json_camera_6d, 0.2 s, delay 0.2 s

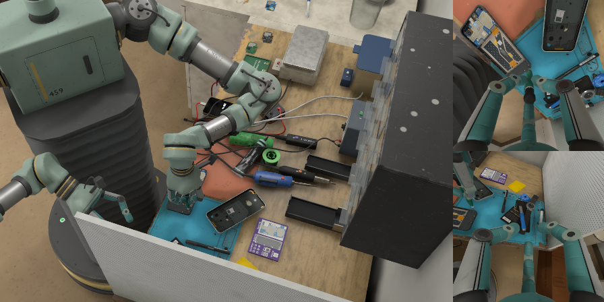R -266 192 1228, 77 61 20, -51 77 -37, 36, tips 0 -26 146, 23 13 147, -22 12 146. L -111 128 1335, -1 58 82, 90 37 -25, 6, tips 0 14 146, 10 -5 146, -8 -3 146. Base. Camera 1259, 1 -58 -82
{"right": {"position": [-0.266, 0.192, 1.228], "rotation": [0.381, -0.184, -0.906, -0.512, 0.774, -0.373], "gripper": 0.036, "thumb": [0.000, -0.026, 0.146], "index": [0.023, 0.013, 0.147], "middle": [-0.022, 0.012, 0.146]}, "left": {"position": [-0.111, 0.128, 1.335], "rotation": [0.444, -0.728, 0.522, 0.896, 0.366, -0.251], "gripper": 0.006, "thumb": [0.000, 0.014, 0.146], "index": [0.010, -0.005, 0.146], "middle": [-0.008, -0.003, 0.146]}, "base": [0.000, 0.000, 0.000]}

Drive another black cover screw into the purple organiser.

{"right": {"position": [-0.266, 0.192, 1.228], "rotation": [0.382, -0.184, -0.906, -0.512, 0.774, -0.373], "gripper": 0.036, "thumb": [0.000, -0.025, 0.146], "index": [0.022, 0.013, 0.146], "middle": [-0.022, 0.012, 0.146]}, "left": {"position": [-0.113, 0.132, 1.337], "rotation": [-0.569, -0.676, 0.469, 0.822, -0.460, 0.335], "gripper": 0.034, "thumb": [-0.001, -0.019, 0.122], "index": [-0.021, 0.018, 0.117], "middle": [0.021, 0.020, 0.117]}, "base": [0.000, 0.000, 0.000]}
